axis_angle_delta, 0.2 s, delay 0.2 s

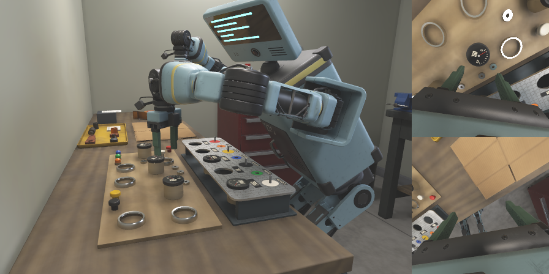R 447 -324 1077, 0 0 -100, -22 -98 0, 110. L 536 155 910, 0 0 -100, -63 -77 0, 70. Base. Camera 544 1014 1152, -15 -96 -24, -99 15 0

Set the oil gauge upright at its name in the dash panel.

right position: 0.0 0.0 0.0
left position: 3.7 -1.5 -0.6; rotation: 0.00 -0.01 -1.00 26.7
base: 0.0 0.0 0.0
